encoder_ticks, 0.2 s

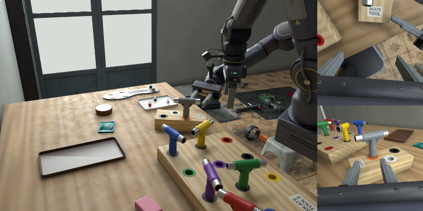R joints -16 96 24 50 42 63 54, 422 302 833, -48 86 -16, 87 50 3, 42. L joints 11 12 4 133 -35 38 72, 310 259 884, 0 0 -100, 77 -63 0, 110. Torso joints 496. Camera -335 936 1264, 78 -48 -41, -52 -85 1
1870,3136,2318,2622,2523,2761,2662,42,2175,2182,2097,3559,1645,2483,2872,110,496

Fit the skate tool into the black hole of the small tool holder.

1874,3166,2338,2607,2548,2748,2660,42,2164,2198,2093,3560,1635,2473,2908,110,496
